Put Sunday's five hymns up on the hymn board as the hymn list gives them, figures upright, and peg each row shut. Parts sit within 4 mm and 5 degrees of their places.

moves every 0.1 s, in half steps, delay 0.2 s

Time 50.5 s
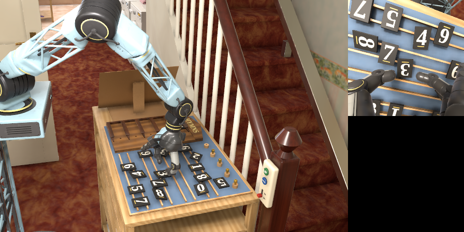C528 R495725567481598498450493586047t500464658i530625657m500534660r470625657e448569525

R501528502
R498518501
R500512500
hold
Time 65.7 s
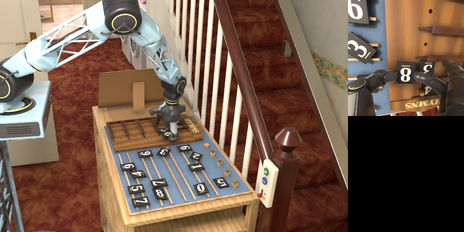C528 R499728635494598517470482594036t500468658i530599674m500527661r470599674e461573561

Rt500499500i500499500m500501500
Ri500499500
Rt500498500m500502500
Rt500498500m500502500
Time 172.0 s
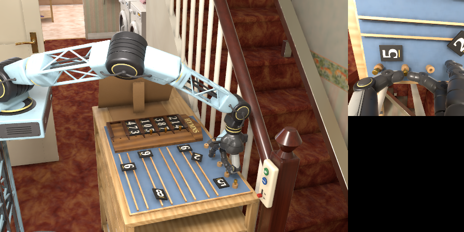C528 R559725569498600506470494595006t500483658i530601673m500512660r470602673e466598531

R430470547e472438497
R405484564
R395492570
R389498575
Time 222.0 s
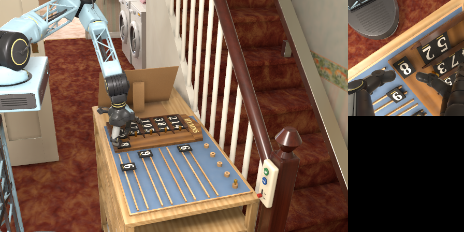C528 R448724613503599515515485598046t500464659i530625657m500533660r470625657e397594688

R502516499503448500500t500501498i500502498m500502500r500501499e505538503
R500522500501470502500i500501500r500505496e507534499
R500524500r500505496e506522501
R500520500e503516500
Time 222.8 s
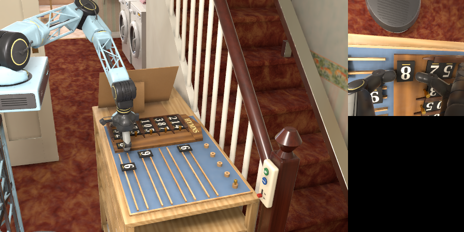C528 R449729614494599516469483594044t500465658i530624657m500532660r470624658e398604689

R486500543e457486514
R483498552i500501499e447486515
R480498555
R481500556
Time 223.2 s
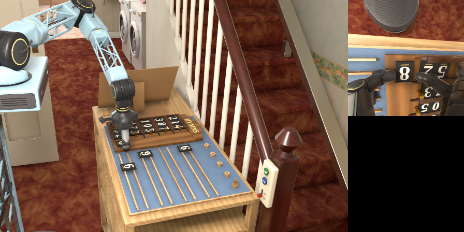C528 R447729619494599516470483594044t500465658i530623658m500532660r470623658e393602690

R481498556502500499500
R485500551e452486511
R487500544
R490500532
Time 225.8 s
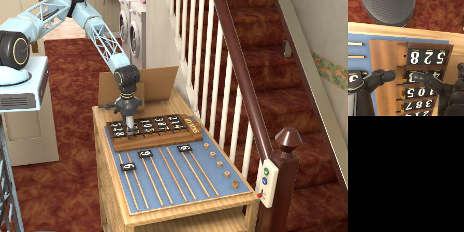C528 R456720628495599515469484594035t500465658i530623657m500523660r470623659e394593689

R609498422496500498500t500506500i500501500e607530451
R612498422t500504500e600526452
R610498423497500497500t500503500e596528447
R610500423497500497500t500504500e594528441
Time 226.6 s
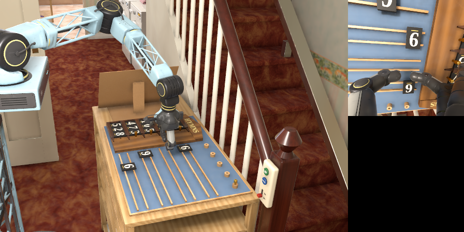C528 R498720598495599512469487594019t500477658i530625657m500519660r470622659e432603670

R610498423497500497500i500504497e575526421
R609498422496500495500i500503497r500504496
R607502423i500505496
R611494425497500497500i500502498
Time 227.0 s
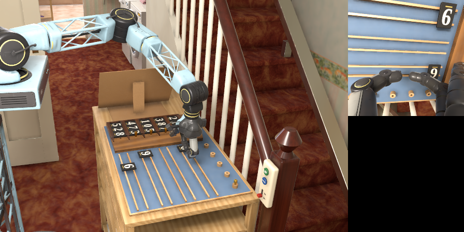C528 R524720580496599510469489595016t500479658i530622660m500518660r470622660e453610649

R609498424497500497500
R607500426496500495500r500503497
R601502431e549530398
R587500442
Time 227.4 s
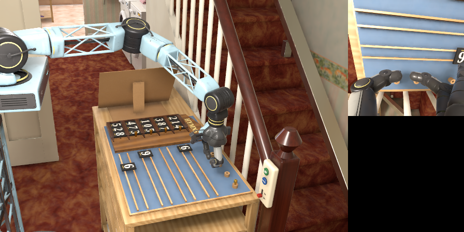C528 R546719564496600508469491595017t500479658i530624657m500519660r470622660e466614628

R567506453497500497500
R546508471
R529510484499500496500r500503497
R513506494
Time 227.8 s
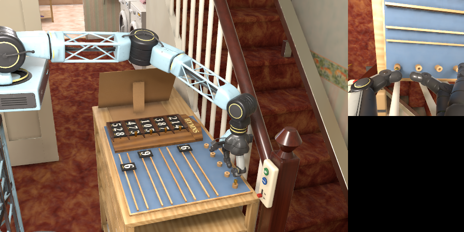C528 R562720553496600506469493595017t500479658i530625657m500519660r470621660e473620611

hold
Rr500503497
hold
R499504498
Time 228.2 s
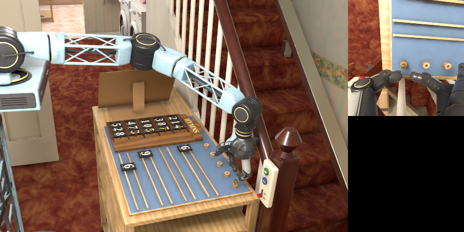C528 R565721551498600506469494595017t500479658i530625657m500519660r470620661e473620609

R498520494r500503497
R495534491
R496532493r500503497
R499522498r500507494
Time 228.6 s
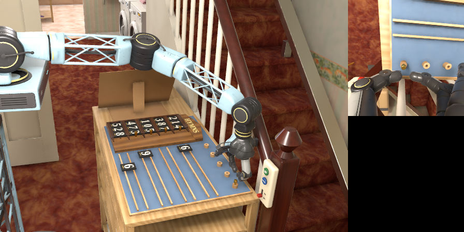C528 R565723551498600506469494595017t500479658i530625657m500519660r470619662e473621609

R498512501
R498508501
hold
Rt500501500m500499500
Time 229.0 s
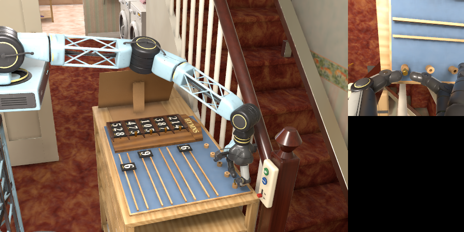C528 R564728550498600506469494595017t500479658i530625657m500519660r470623659e473624608

Rt500504500m500496500
Rt500505500m500495500
Rt500505500m500495500
Rt500504500m500495500
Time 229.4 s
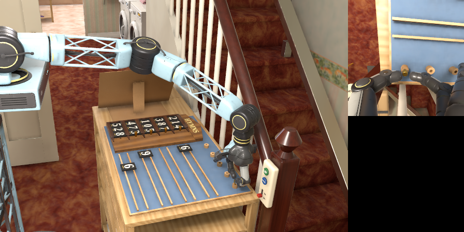C528 R564728550498600506469494595012t500481658i530625657m500516660r470625657e473624608

Rt500504500m500495500
Rt500499500m500499500
Rt500500499i500498502m500497498r500499501
Rt500502497i500493506m500494496r500495504
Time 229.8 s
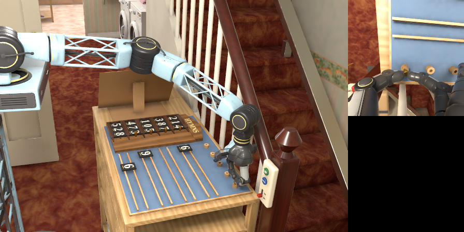C528 R564728550498600506469494595006t500484659i530625657m500513661r470625657e473624608

Rr500490508
Rt500504498i500492506m500494497
Ri500492506r500492506
Ri500492506r500492506
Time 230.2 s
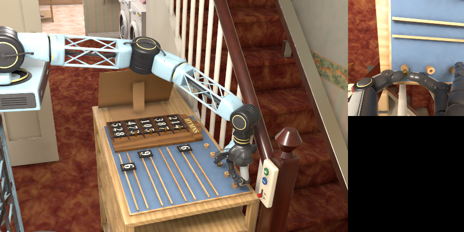C528 R564728550498600506469494595006t500483658i530618663m500512660r470617663e473624608

Ri500492505r500492505
R500496500i500492505r500492505
R500490500i500492505r500492505
R498472501i500492505r500492505
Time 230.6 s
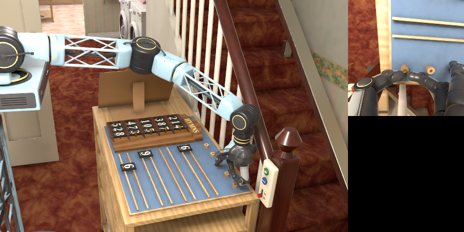C528 R564728550498600506469494595006t500483658i530608669m500512660r470607670e473624608

R494456505i500492505r500492504
R470452520
R439464539
R411480559i500499500r500497501e456474611
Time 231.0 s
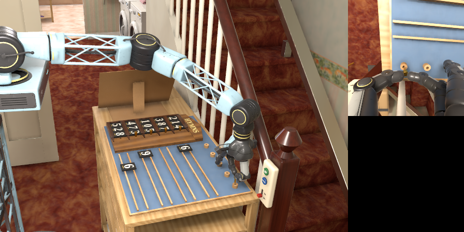C528 R562721552499600506469494595006t500483658i530599675m500512660r470598675e472619613

R396492569
R389498572
R386500572i500498501r500498501
R387498574
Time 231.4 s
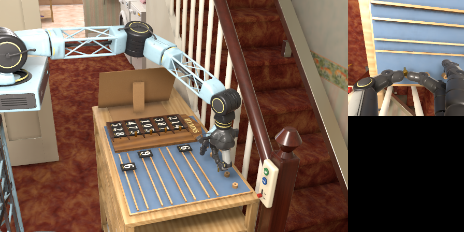C528 R542718565499600506469494595006t500483658i530598675m500512660r470596676e462613636

R387500574e427486598
R389500572
R388502571
R388500571
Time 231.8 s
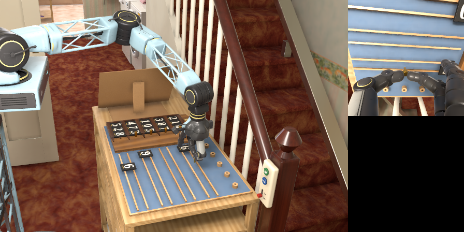C528 R523718577499600506469494595006t500483658i530596676m500512660r470594676e451609651

R387500574e409480579
R387500574e406482574
R387500574e402480570
R389500572e398474565
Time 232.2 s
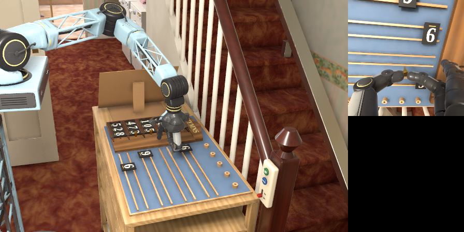C528 R500718592499600506469495595006t500483658i530596676m500512660r470594677e433604668

R389500572501500502500e394474560
R389500572e391480553
R389500572e385476549
R388502571e382474542
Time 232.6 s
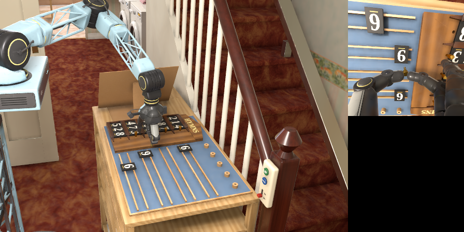C528 R477717607499600506469495595006t500483658i530596676m500512660r470594677e412600682

R392498570e381468535
R403502561e394474525
R422502553e407478519
R442508537e438488509
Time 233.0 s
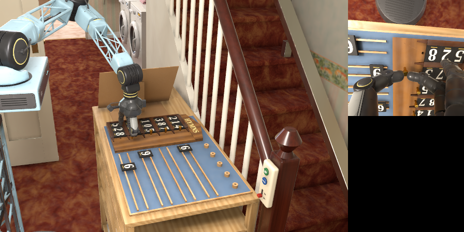C528 R453717623499600505469495595006t500483658i530596676m500512660r470594677e382593692

R461510524e458498506
R480508514e481500502
R493506504501500502500e494504502
hold
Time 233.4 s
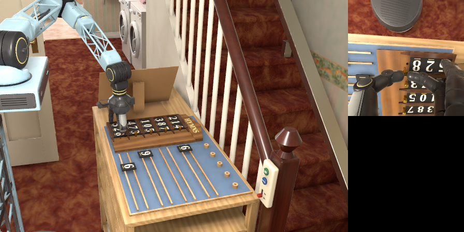C528 R444719628499600505469495595006t500483658i530596676m500512660r470594677e372592694

R500500500501500502500
hold
R500504503
R498514507
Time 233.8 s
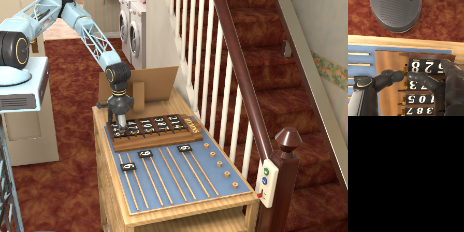C528 R444719629498600506469494595006t500483658i530596676m500512660r470594677e372592694

R498518507
R498516504
R498512501
R500510500
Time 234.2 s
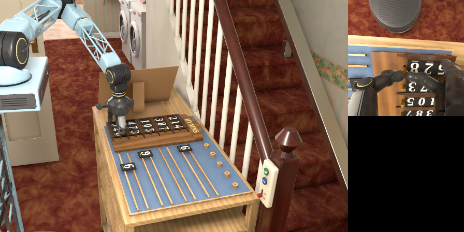C528 R443722630498600506469494595006t500483658i530596676m500512660r470594677e372594694

R500508500
R500508500
R499506498
hold
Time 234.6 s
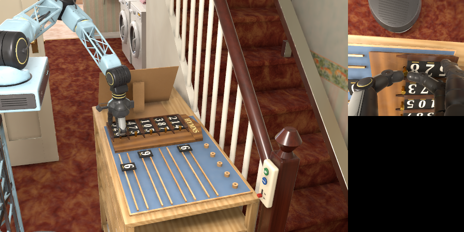C528 R443724630498600506469494595006t500483658i530596676m500512660r470594677e372595694

hold
R502504499
R502508499
R500510500
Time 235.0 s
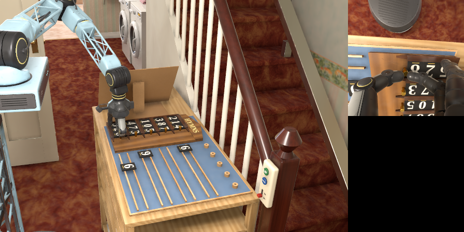C528 R443725630498600506469494595006t500483658i530596676m500512660r470594677e372596694

R500506500t500503498i500499500m500496498
Rt500501499i500499500m500498499e498508501
Rt500499500i500501500m500501500
Ri500501500
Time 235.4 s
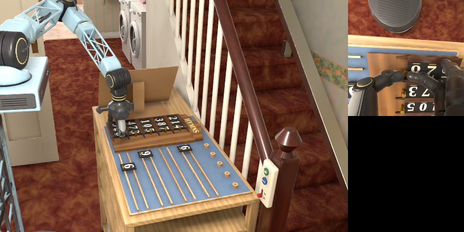C528 R443726630498600506469494595006t500483658i530595676m500513660r470594677e373597695

Rt500498500m500502500
Rt500497500i500503498m500503500r500504498
Rt500496500m500505500
Ri500513492m500505500r500514492
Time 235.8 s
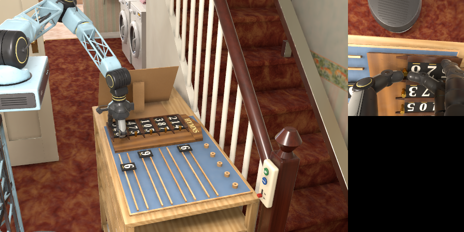C528 R443726630498600506469494595009t500482658i530597676m500514660r470595676e373597695

Ri500516490r500519489
Ri500516490r500520488
Ri500514490r500517489
Ri500511492r500510492
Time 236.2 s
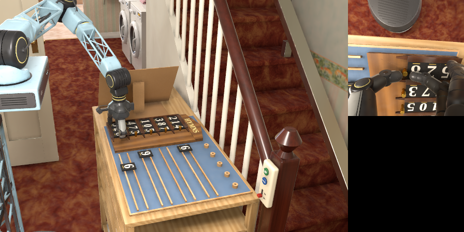C528 R443726630498600506469494595016t500479658i530609668m500519660r470610668e372597695

Ri500509493r500506495
Rr500504497
hold
hold
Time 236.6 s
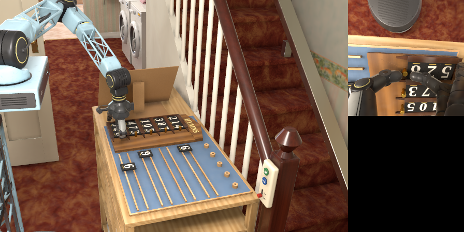C528 R443726630498600506469494595017t500479658i530624658m500519660r470622659e372597695

R500488500
R500474497t500499500m500502500
R503452495t500495500m500505500e490468498
R511438488499500498500t500492500m500508500
R525428474497500500500t500489500m500510500
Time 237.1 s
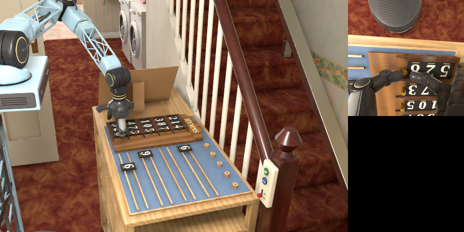C528 R443724630498600506469494595018t500478658i530625657m500519660r470623658e372595695

R543428457t500488501m500512500
R557440440497500500500t500488505m500512505e564476484
R565454434t500487510m500512510e574494483
R567466430494500499500t500489514m500507512e582504480
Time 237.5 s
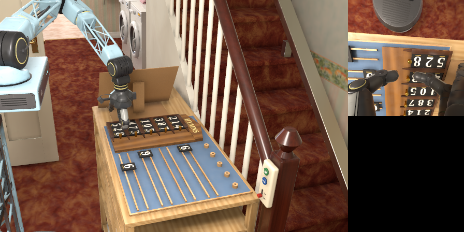C528 R449709623499600505469495595041t500467658i530625657m500531661r470624658e379585692

R570472428t500489513m500507511e586504476
R572474426t500493509m500507508e588508475
R570476430496502498500m500506505
R565476434
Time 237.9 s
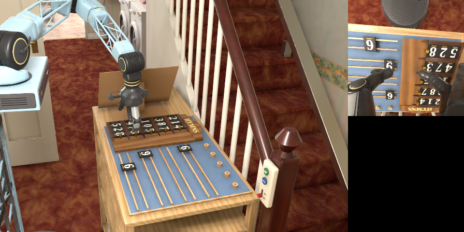C528 R461702611499600503469497595064t500455671i530625657m500542673r470624658e392585688

R557480443496500498500
R544484456
R527490470t500500499
R513494487
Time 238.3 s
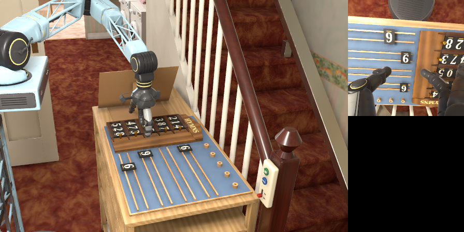C528 R476697597500600501469499595075t500450676i530625657m500548678r470624658e410586681

Rt500499500
R500500500
hold
hold
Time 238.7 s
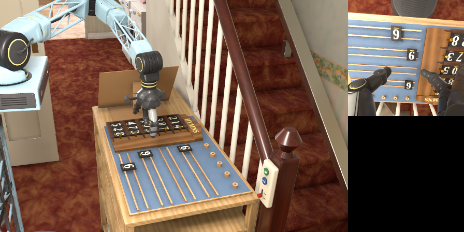C528 R479696594500600501469499595075t500450675i530625657m500548678r470624658e412586680

hold
hold
hold
hold
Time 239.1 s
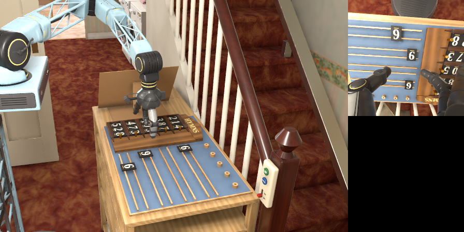C528 R478697594500600500469500595075t500449676i530625657m500548678r470624658e412586680

hold
hold
hold
hold
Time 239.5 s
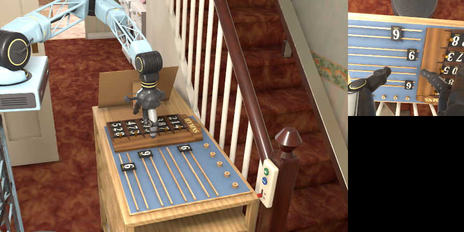C528 R478697594500600500469500595075t500449676i530625657m500548678r470624658e412586680

done
